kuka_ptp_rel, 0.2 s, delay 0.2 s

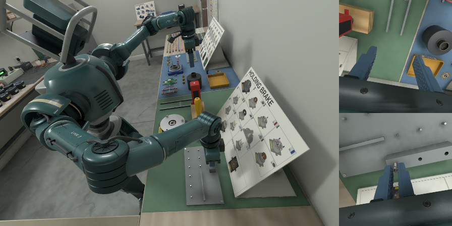R joints 97 31 -115 84 -81 69 -136, 519 -167 63, 0 0 -100, -11 99 0, 10. L joints 113 57 -97 101 -75 99 -128, 445 282 265, 0 0 -100, -12 99 0, 62. Torso joints 425. Base. Camera 526 -527 637, -24 73 -64, 97 14 -20

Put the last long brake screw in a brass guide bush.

R: PTP_REL {A1 2.30, A2 0.25, A3 0.98, A4 3.73, A5 0.62, A6 1.76, A7 3.22}
R: GRIP(0.0)
